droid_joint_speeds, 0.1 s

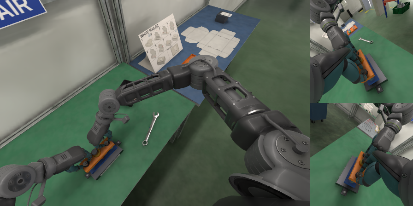R joints 77 42 -91 101 100 -52 -37, 486 -55 117, 0 -1 -100, 4 100 -1, 11, tips 15 29 124, 15 64 125, 7 45 64, -10 42 57. L joints 68 41 -79 100 95 -59 -40, 485 54 118, 0 1 -100, 1 100 1, 11, tips 15 -28 124, 15 -66 125, 6 -44 72, -10 -41 66. Torso joints 400. Base. Camera 204 -55 702, 35 -43 -83, -78 -63 0

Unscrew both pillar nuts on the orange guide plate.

[0.15, 0.14, -0.25, 0.52, -1.48, 0.33, 2.43, 0.88, 0.000, 0.000, 0.000, 0.000, 0.000, 0.000, 0.000, 0.000, 0.000, 0.000, 0.000, 0.000, 0.03, -0.38, 0.10, -0.59, 0.49, -0.85, -1.47, 0.89, 0.000, 0.000, 0.000, 0.000, 0.000, 0.000, 0.000, 0.000, 0.000, 0.000, 0.000, 0.000, 0.000, 0.000, 0.000, 0.00]
